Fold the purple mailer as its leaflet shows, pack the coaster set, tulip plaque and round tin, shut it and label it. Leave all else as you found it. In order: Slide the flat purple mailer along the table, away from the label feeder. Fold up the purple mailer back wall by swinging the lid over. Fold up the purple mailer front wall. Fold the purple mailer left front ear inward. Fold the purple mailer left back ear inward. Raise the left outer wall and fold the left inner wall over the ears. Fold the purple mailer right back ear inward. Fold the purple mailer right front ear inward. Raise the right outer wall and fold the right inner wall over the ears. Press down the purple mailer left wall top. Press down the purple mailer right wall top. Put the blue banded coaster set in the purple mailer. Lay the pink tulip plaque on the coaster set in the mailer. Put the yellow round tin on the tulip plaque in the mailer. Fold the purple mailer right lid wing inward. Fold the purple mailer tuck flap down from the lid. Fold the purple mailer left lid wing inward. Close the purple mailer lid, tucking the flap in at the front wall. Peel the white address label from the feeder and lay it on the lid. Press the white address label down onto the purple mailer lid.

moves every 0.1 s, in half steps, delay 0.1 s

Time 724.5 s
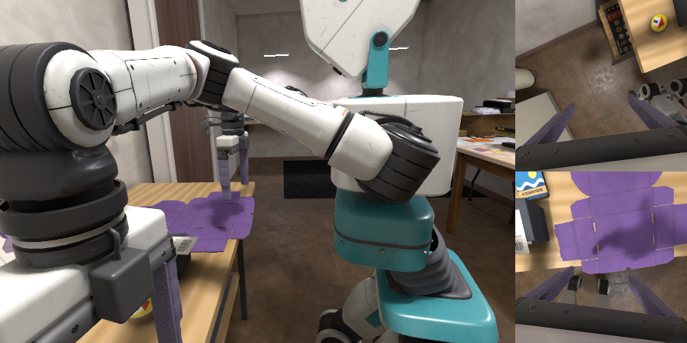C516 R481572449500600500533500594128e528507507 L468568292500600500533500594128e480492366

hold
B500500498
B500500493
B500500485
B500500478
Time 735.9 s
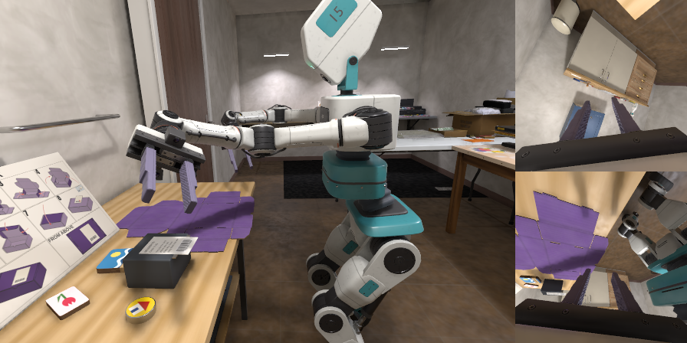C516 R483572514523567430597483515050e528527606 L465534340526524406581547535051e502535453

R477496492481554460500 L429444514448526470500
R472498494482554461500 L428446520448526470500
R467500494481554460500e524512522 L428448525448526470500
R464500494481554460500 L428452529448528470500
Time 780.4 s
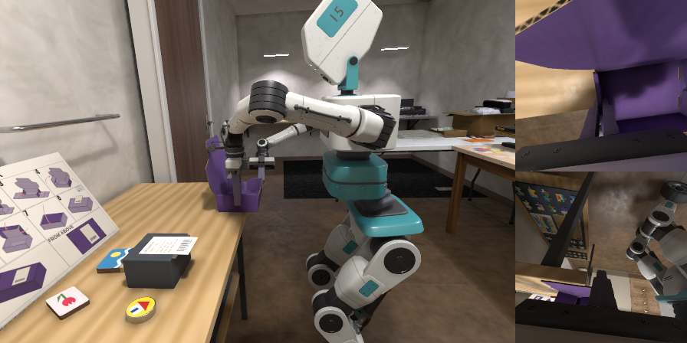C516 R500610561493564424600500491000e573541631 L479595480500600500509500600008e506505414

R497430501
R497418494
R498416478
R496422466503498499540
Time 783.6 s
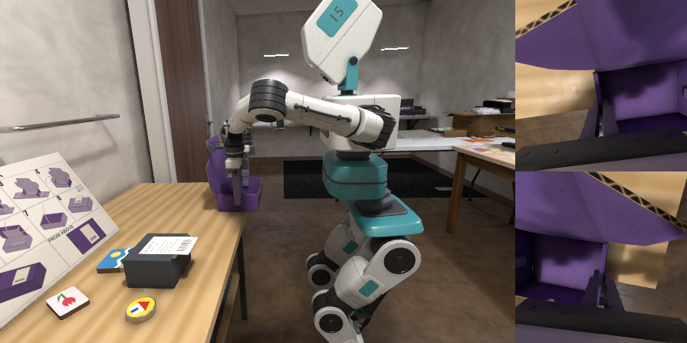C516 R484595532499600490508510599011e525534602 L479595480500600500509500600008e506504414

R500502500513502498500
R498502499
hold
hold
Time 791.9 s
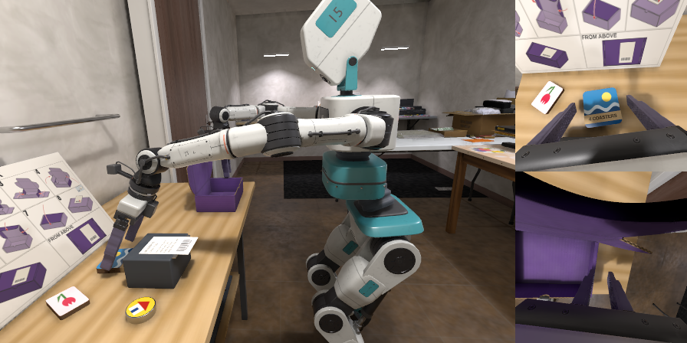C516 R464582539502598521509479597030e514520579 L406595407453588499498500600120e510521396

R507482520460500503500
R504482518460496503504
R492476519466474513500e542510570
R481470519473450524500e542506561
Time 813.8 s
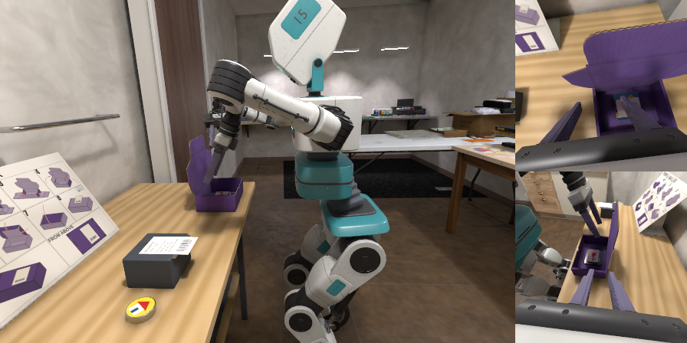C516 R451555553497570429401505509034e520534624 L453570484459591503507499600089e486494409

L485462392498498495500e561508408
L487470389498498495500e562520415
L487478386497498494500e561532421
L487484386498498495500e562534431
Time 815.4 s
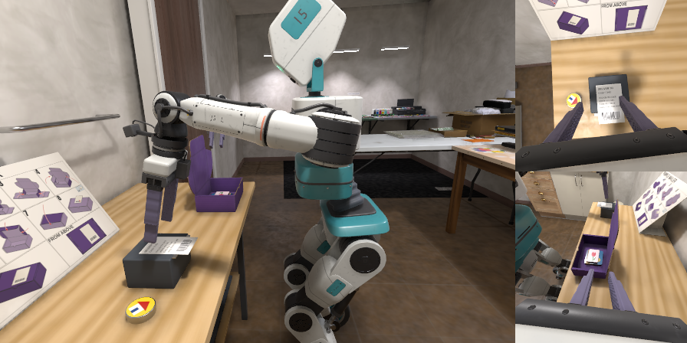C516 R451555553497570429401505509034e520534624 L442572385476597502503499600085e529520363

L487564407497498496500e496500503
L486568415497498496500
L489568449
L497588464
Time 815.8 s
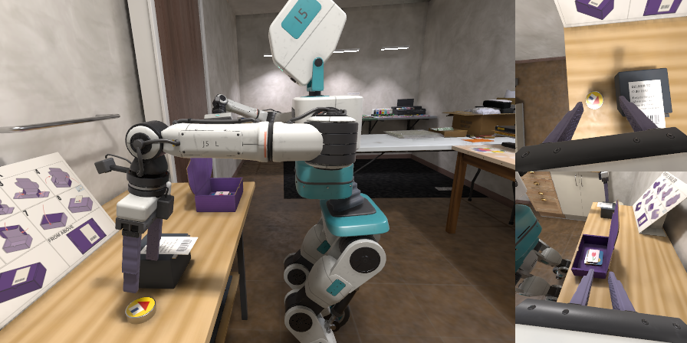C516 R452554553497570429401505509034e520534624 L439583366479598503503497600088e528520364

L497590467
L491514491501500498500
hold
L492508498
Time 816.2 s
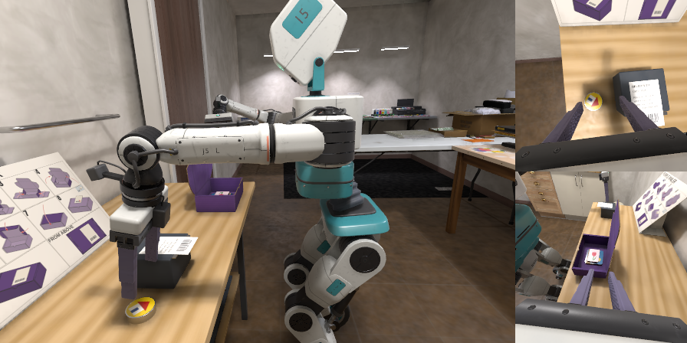C516 R452555553497570429401505509034e520534624 L439585366479597514505487599085e528521364

hold
R501500503
L499506497493498501488
R500500500 L500520487485496499500
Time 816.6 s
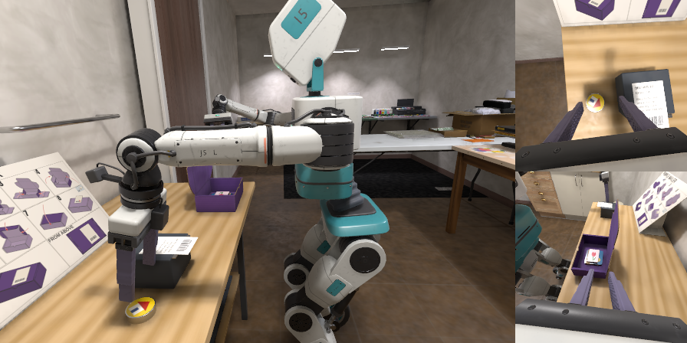C516 R451555553497570429401505509034e520534624 L438586365478597510505491599085e528521364

L502534480480494498500
L502546488487496500500
L500550496
L501546498
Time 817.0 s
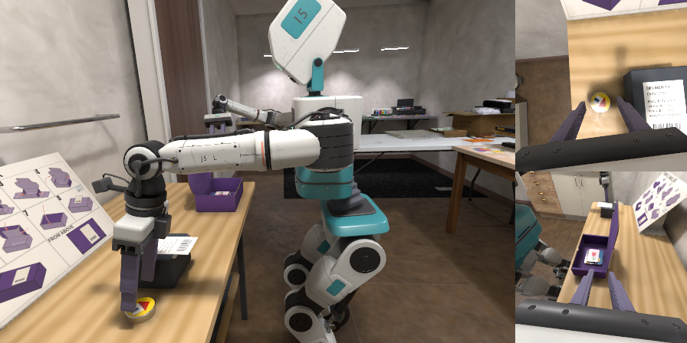C516 R451555553497570429401505509034e520534624 L438593362479598498502502600073e528522364

L500538500
L500520500
hold
hold
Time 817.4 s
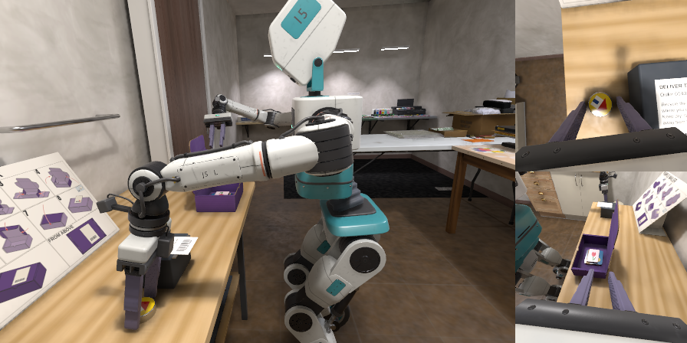C516 R451555553497570429401505509034e520534624 L438601362479598498502502600073e527523364

L500500500500500500477
hold
hold
hold
hold
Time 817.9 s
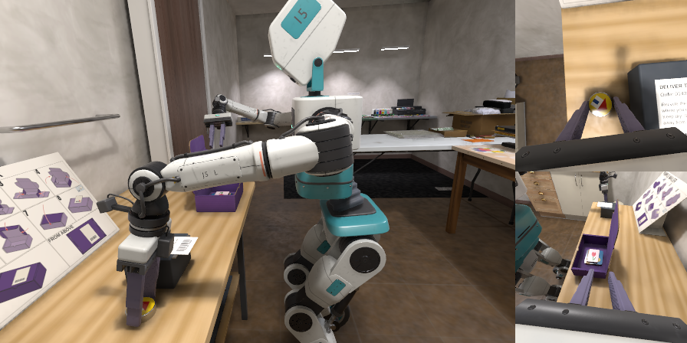C516 R451555553497570429401505509034e520534624 L438601362479598498502502600055e527523364

hold
L500492500
L499466502500500500494
L499444502
R500500500 L500436500
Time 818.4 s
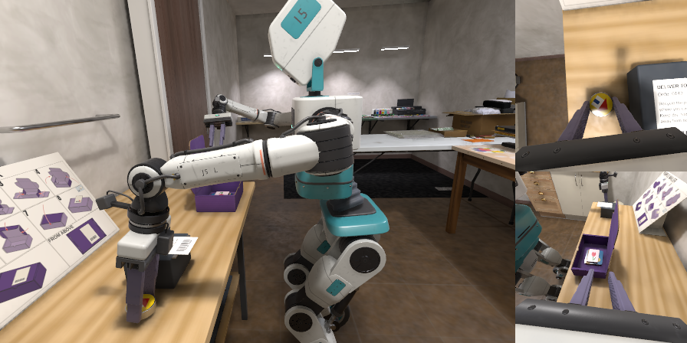C516 R451555553497570429401505509034e520534624 L438597362479598498502502600054e527523364

L501438498
L501438498e496482503
L500446500
L499468502
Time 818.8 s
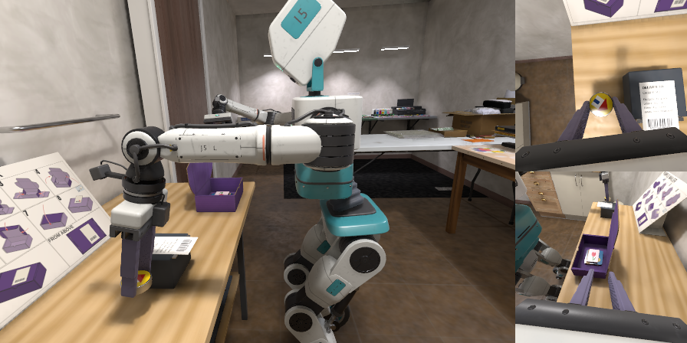C516 R451555553497570429401505509034e520534624 L438583362479598498502502600054e528520364

hold
hold
hold
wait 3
L502502501
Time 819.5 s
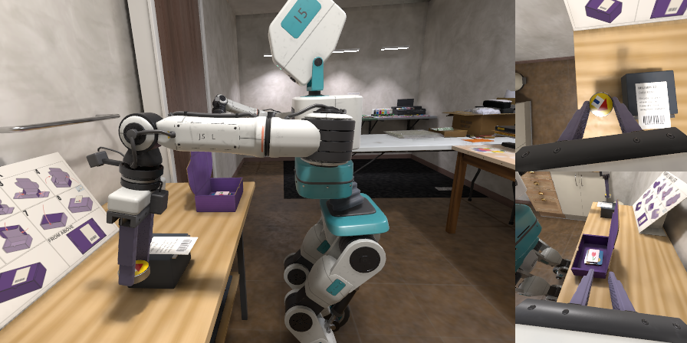C516 R451555553497570429401505509034e520534624 L438579362479598498502502600054e527519364

hold
hold
L508484545500500500506
L514470592
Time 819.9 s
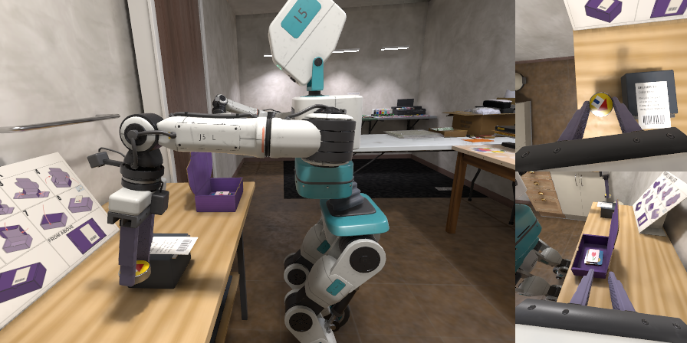C516 R451555553497570429401505509034e520534624 L439579364479598498501502600054e528519364

L516466609
L517472611
L517476611
L517480611e476478510
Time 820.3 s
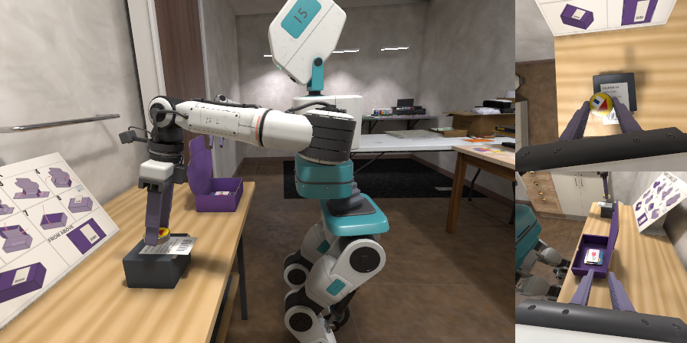C516 R451555553497570429401505509034e520534624 L442572388478598497501503600054e527518364

L517484611e466472516
L517486611e463472519
L517490611e455474524
L516492613e449468532
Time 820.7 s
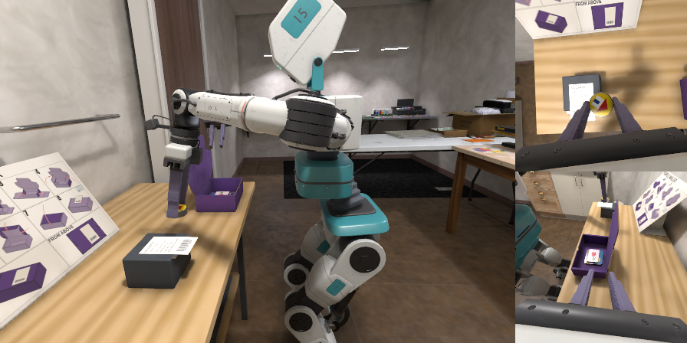C516 R451555553497570429401505509034e520534624 L446569412478598497501503600054e520513367

L516496613e446466537
L514500612e442466544
L515504611e440468552
L517506611e439470558
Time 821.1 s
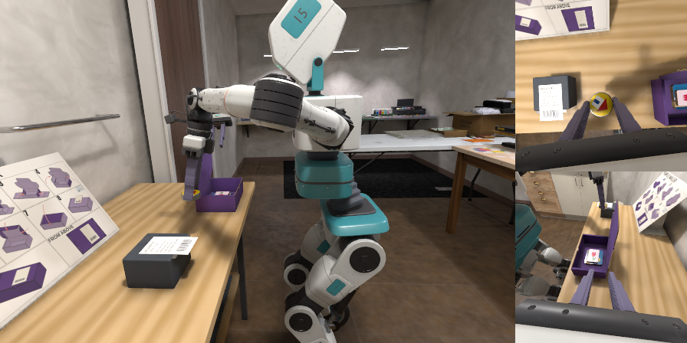C516 R451555553497570429401505509034e520534624 L450568438478598497501503600054e508505376

L514508612e439472567
L514512612e440476574
L515518611e443480581
L515522611
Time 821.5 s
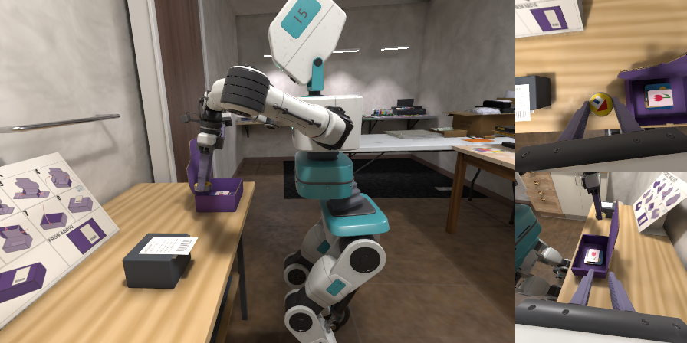C516 R451555553497570429401505509034e520534624 L453571463479598497501503600054e494499391

L515526608
L513530607
L514536605e461506597
L515542603e469510599
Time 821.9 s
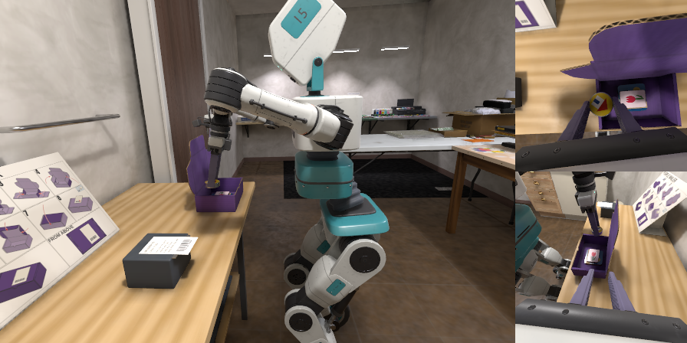C516 R451555553497571429401505509034e520534624 L456577487479598497501503600054e482498413

L514548601e475520598
L511552593e481526590
L505548555e488524555
L500540516e493520517
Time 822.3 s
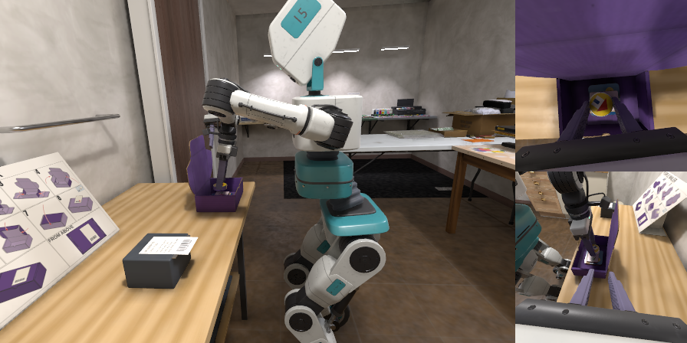C516 R451555553497570429401505509034e520534624 L459588508479598497502503600054e476501436

L498530499e496516500
L499520497501500498514e497510496
hold
hold
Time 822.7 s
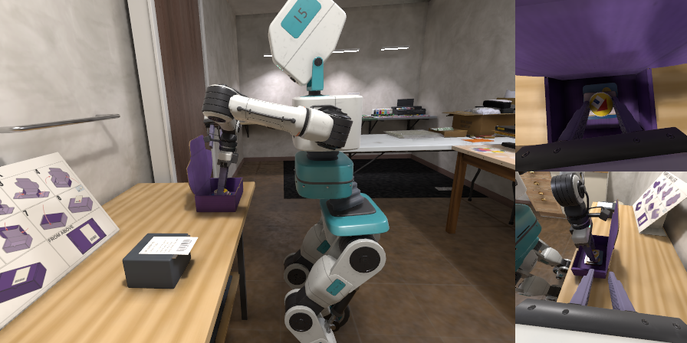C516 R451555553497570429401505509034e520534624 L459594509479598498502502600055e475505438

hold
hold
hold
L505476498
L513450493503498499500
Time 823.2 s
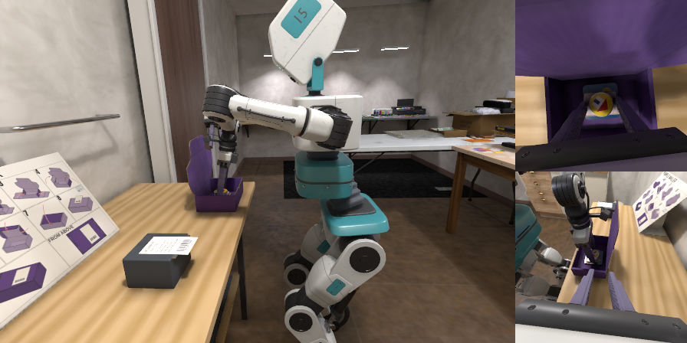C516 R451555553497570429401505509034e520534624 L459593509479598498502502600068e475505438

L519436469516486483500
L523432444530474466500
L520434434537470456500
L515438435538468455500
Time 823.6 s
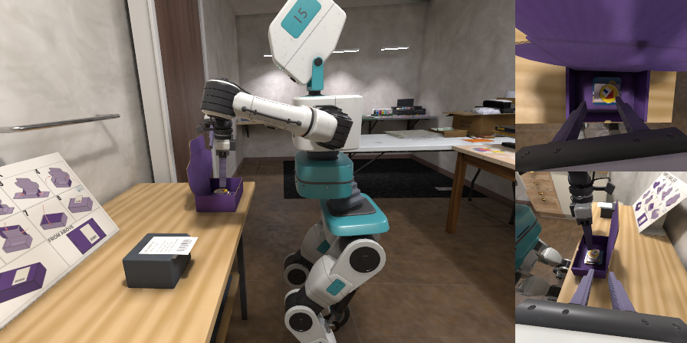C516 R451555553497570429401505509034e520534624 L464579500495599512487487598068e477503422

L507444440538468455500
L500446445538468455496e546538402
L492450452538468455500e544536422
L484452457537468456500
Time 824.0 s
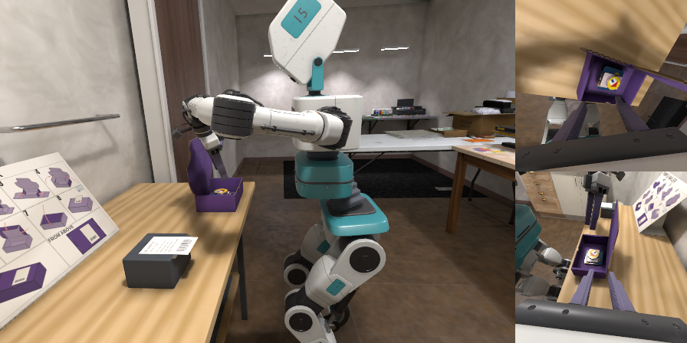C516 R451555553497570429401505509034e520534624 L465566487521588543456469584068e487511395

L479456464537466456496
L474456468537468456500
L469458474537468456496
L465464481535470460500
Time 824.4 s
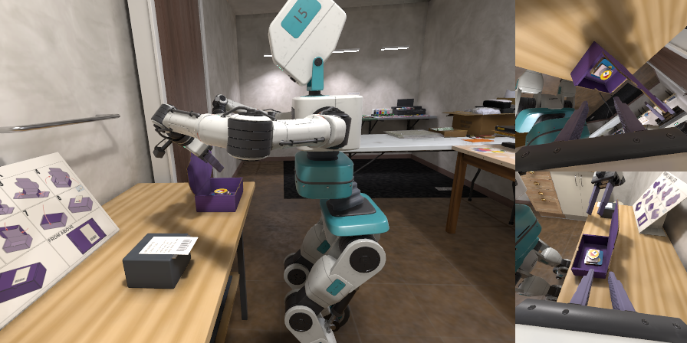C516 R451555553497570429401505509034e520534624 L459556479532562572427467560057e495520383

L477478492522482476496
L492494498
L501500503501500498496
hold
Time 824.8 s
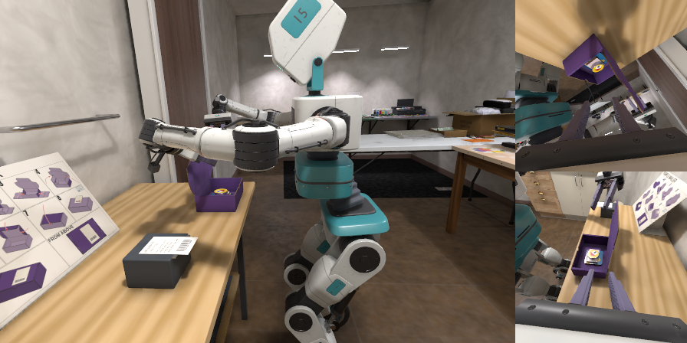C516 R451555553497570429401505509034e520534624 L455552477531546583416472547049e498525381

L500500500500500500496
hold
L500500500499500502496
R498500499 B499500500
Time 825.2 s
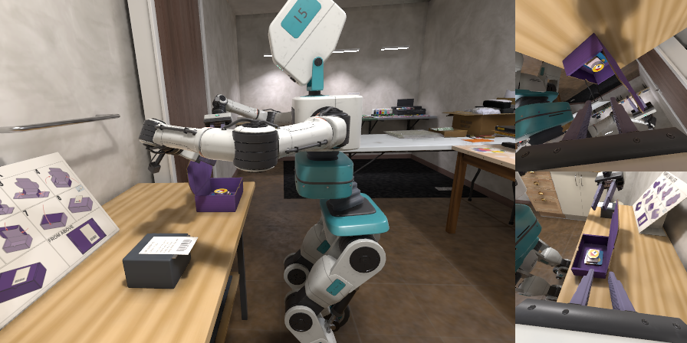C516 R451555553497570429401505509034e520534624 L455552478531546583416472547041e498525381

R496500500 L497500501 B498500500
R493500501 L493500501 B496500500
R488500501 L488500501 B494500500
R486500501 L486500501 B493500500
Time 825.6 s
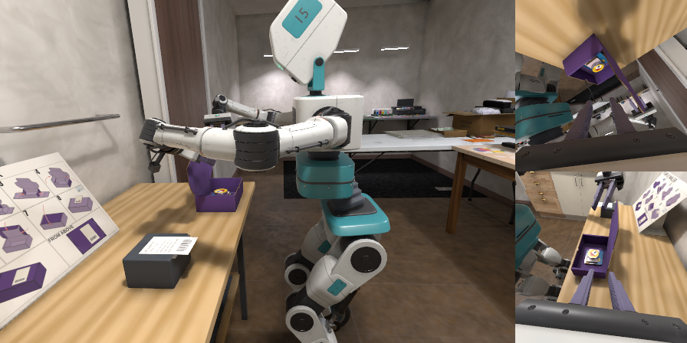C516 R451555553497570429401505509034e520534623 L455552477531546583416472547041e498525381

R483500502 L483500502 B491500500
R478500502 L478502502 B489500500
R477498501 L476500503 B488500500
R474500502 L474500502 B487500500
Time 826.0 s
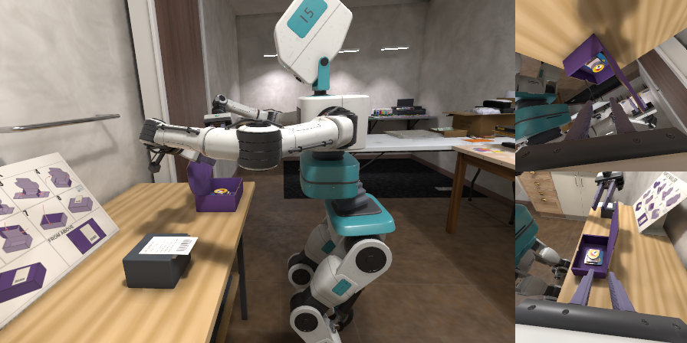C516 R451555553497570429401505509034e521534621 L456552478531546583416472547041e499525383

R471502503 L471500503 B486500500
R471500503 L471500503 B485500500
R470498502 L471500503 B485500500
R470500502 L470500502 B485500500
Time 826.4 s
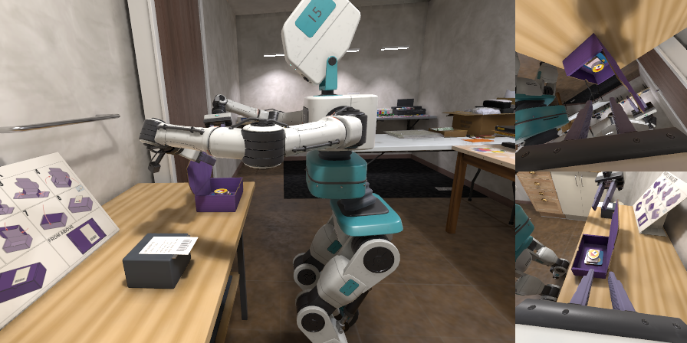C516 R451555553497570429401505509034e522533617 L456552478531546583416472547041e501525387

R469502504 L467500503 B485500500
R469500504 L470500504 B484500500
R471500503 L471500503 B485500500
R474500502 L471500503 B486500500
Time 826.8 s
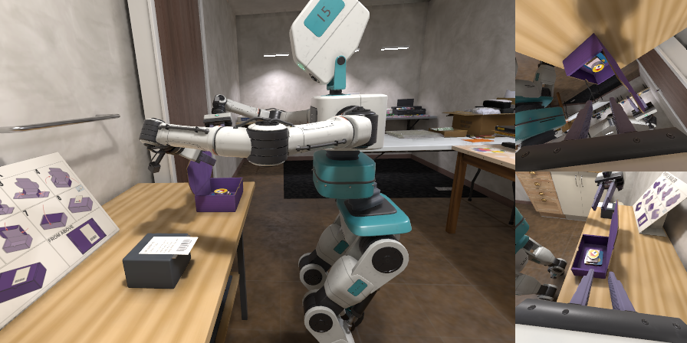C516 R451554553497570429401505509034e523532611 L456552478531546583416472547041e504525393

R474502502 L473502504 B487500500
R474500502 L476500503 B488500500
R478500502 L479498500 B489500500
R481500501 L481500501 B490500500
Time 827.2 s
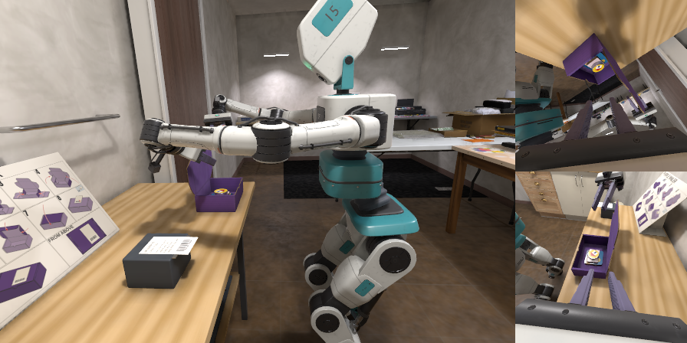C516 R451554553497570429401505509034e525530606 L456552477531546583416472547041e506525398

R484500500 L485500503 B492500500
R488500501e496496491 L487500502e491488516 B494500500
R493500501e497492496 L491500500 B496500501
R495500502
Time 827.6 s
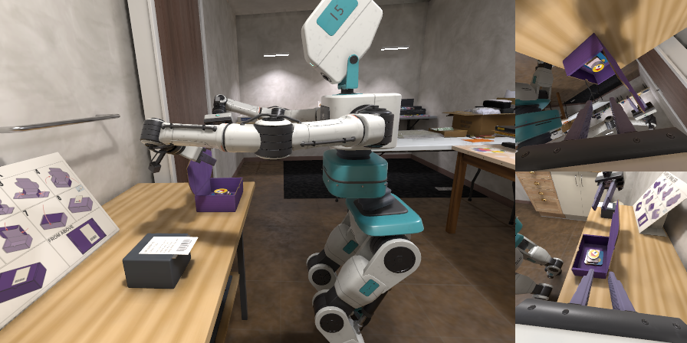C516 R452555553497570429401505509034e526529602 L456552477531546583416472547041e507524402

hold
hold
hold
L500500500
hold
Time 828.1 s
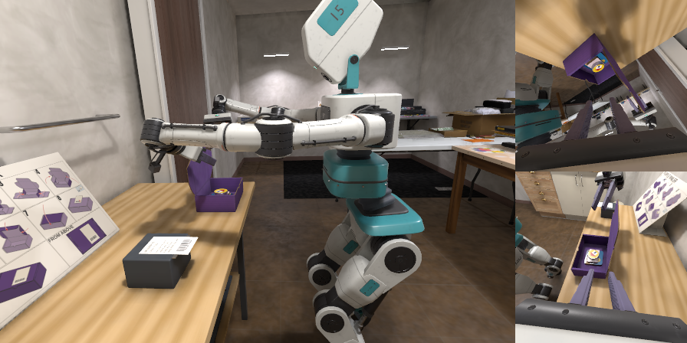C516 R451555553497570429401505509034e525528602 L456552477531546583416472547041e508524402

hold
Re501500498 L478488502516488483500e495528509
L457474504529474468500e495554518
L448474504533470461500e498562521
L450472509534470462500e499558518
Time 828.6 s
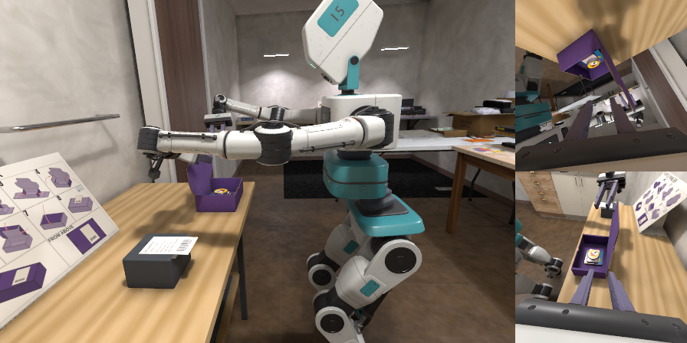C516 R451555553497570429401505509034e526528602 L451549478527533590409478535041e507530404

L446474516534470462500e505558516
L444474515532470465500e505556512
L463484510520482479500
hold
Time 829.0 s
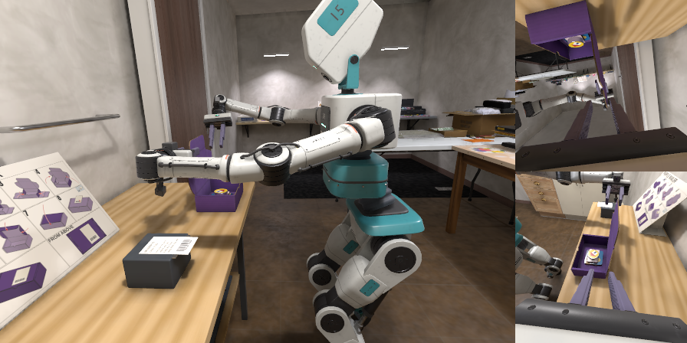C516 R451555553497570429401505509034e526527602 L439543481511503599401501511041e507542409

L499498502500498500500
hold
L501502498
hold
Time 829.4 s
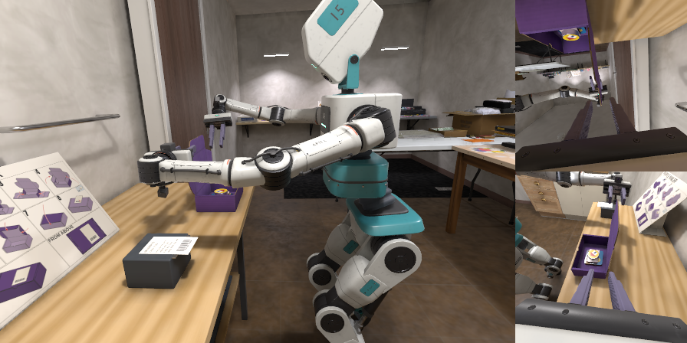C516 R451555553497570429401505509034e526527602 L438542481508500600400503508041e508543409

hold
R480514487502520501500 L502500522
R464526474504536502500 L502500542e499516515
R473532470501524503500 L502500551501500498500e497520523
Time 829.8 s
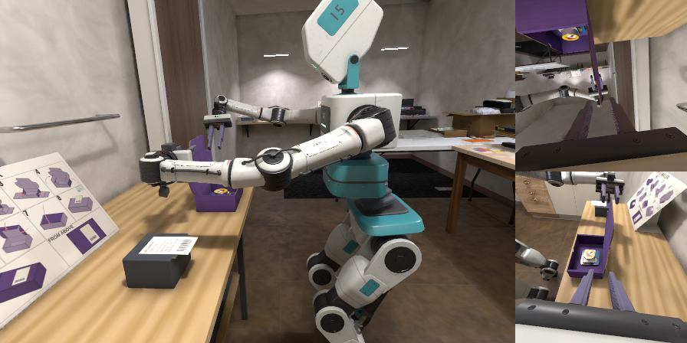C516 R448557550490571431402504519034e527529603 L438543484508500600400503508041e508544409

R486534467499508502500 L501500548e497518523
R491538466 L502500547
R493534467500500500466 L503498545500500500460
R497520480 L501500528
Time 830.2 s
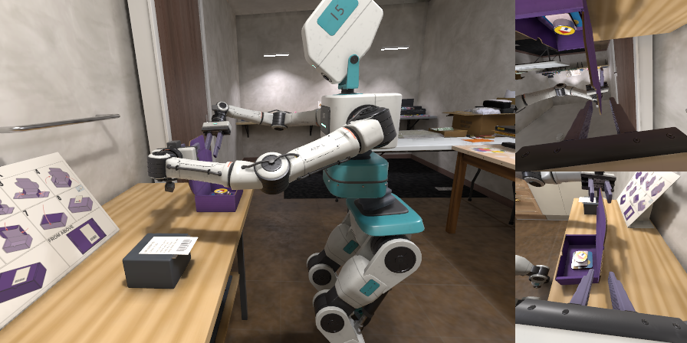C516 R445564543484571431403504526034e528533604 L439543495508500600400504508041e507548413

hold
hold
hold
hold
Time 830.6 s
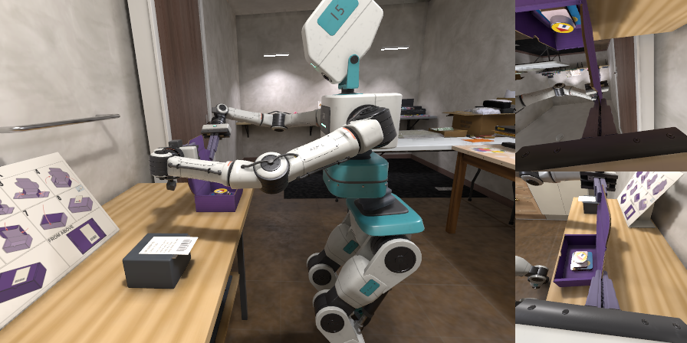C516 R445566542484571432403504526002e527535603 L439543497508500600400504508002e507548415

L501500498500500504500
L508502498502500530500
L517502498504500559500
L520506497507500572500
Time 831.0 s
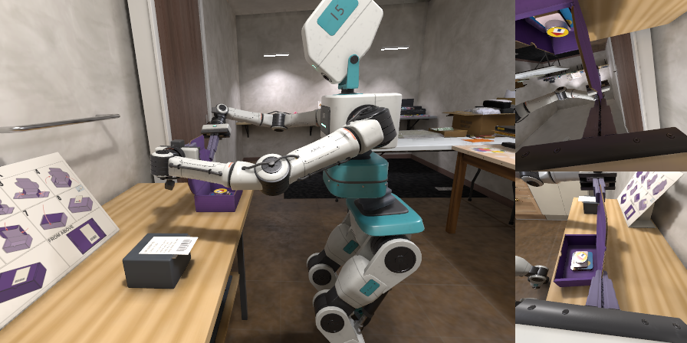C516 R445566542484571431403504526002e527535603 L440543497508500600401488508002e507549414

L520508497506500574500
L517512498505500575500
L515514497507500576500
L514516499508500575500e512520491
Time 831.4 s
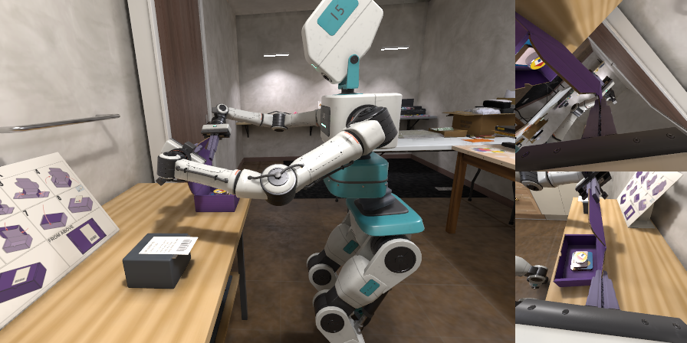C516 R445566542484571431403503526002e527535603 L445544497509500600423436507002e511555411

L512518499506498574500
R500500500 L508520498506498574500
L505520498506500574500
L503522499506500574500
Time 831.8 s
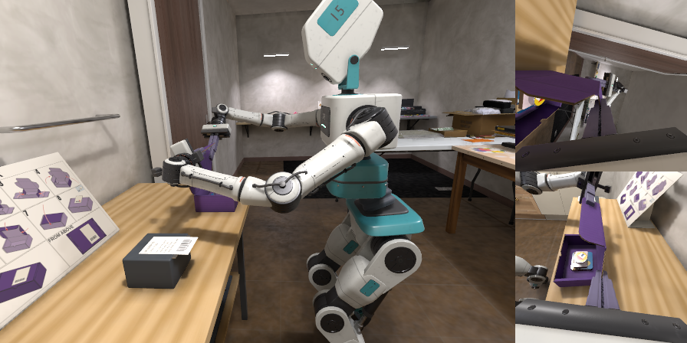C516 R445566542484571432403503526002e527535603 L447548496509500600469405503002e513560410

L500522500508498575500
L498522499508498575500
L494520499506498574500
L490520501506498574500e498502512
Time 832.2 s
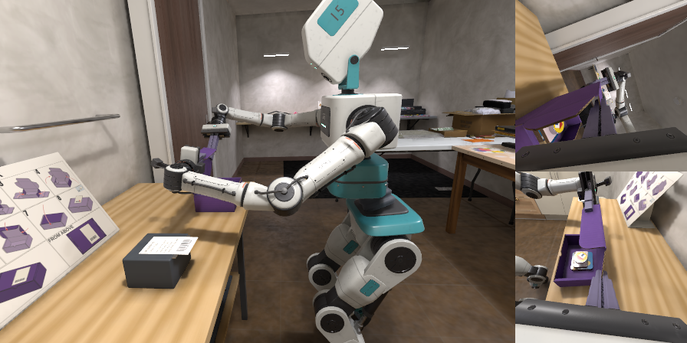C516 R445566542484571432403503526002e527535603 L447553496509500600525403498002e514563413

L488518501506498569510e496498512
L493510501504498543500
hold
hold
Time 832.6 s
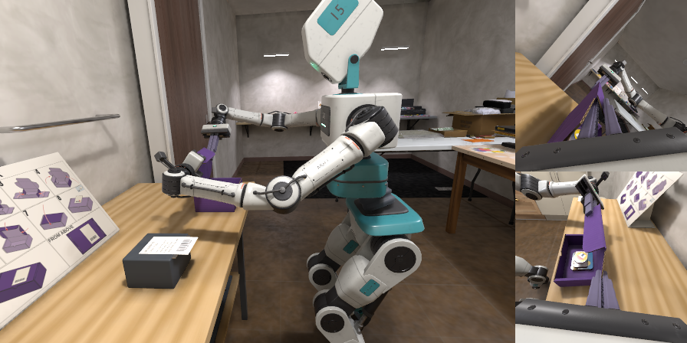C516 R445566542484571431404504526002e527535603 L446556497508500600561421495012e514563416

L498504495
L498502470498500495500
L496502441499500488500
L496500427499500486500
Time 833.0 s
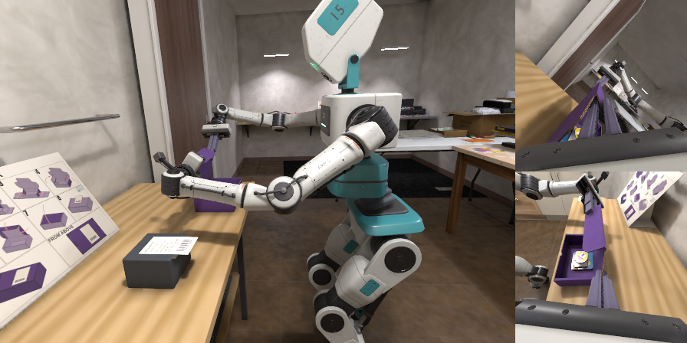C516 R445566542484571431403504526002e527535603 L446556492508500600559419495012e514563414

L498498428494502490522
L500490441483508514500
L506480455473516538500
L507476461467520548500
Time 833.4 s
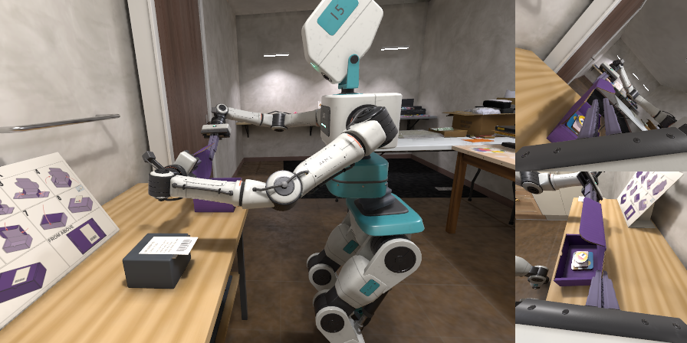C516 R445566541484571431403504526002e527535603 L445554478512508599562422499012e513558409

L505480462466522550500
L495494472466522550500
L484508483466522550500
L476516489466520550500
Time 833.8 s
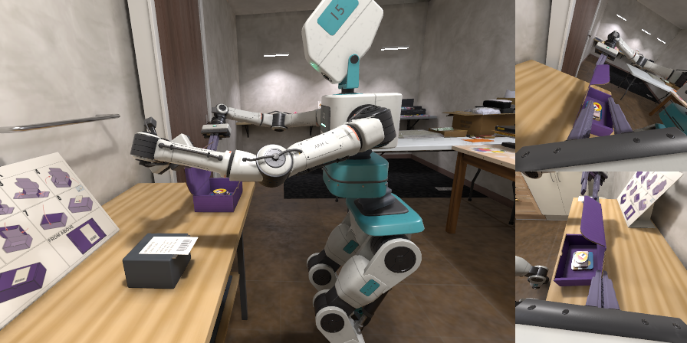C516 R445566542484571431403504526002e527535603 L445552471518539590587452503034e507542409

L472522494468520551500
L469524495468520551500
L469520495470518547500
L480512496480512528500
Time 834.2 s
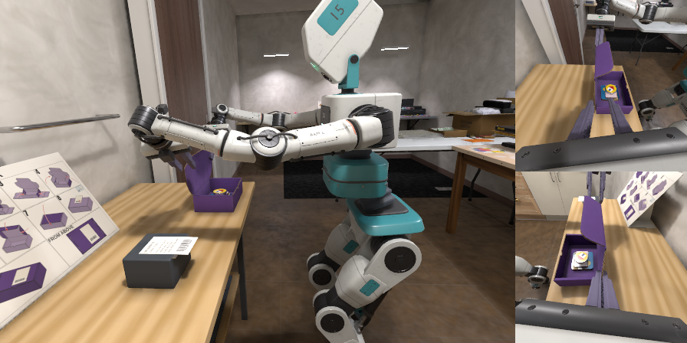C516 R445566542484571431403504526002e527535603 L439556469511566574599488496034e504532414

hold
hold
hold
hold
hold
